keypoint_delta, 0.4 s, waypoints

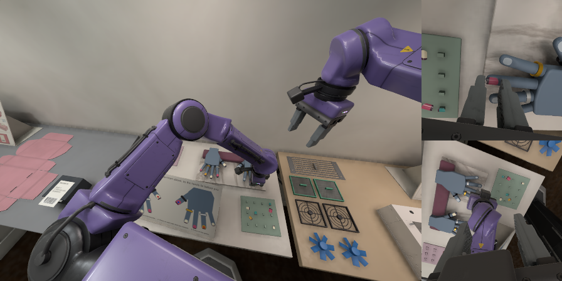R 266 283 293, 0 100 -1, 37 0 -93, 60. L 202 630 324, 2 99 13, 16 -13 98, 19. Base. Camera 706, 0 73 69, 100 0 0

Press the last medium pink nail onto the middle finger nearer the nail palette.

R500500500 L499500515493507452499497489 B500500500
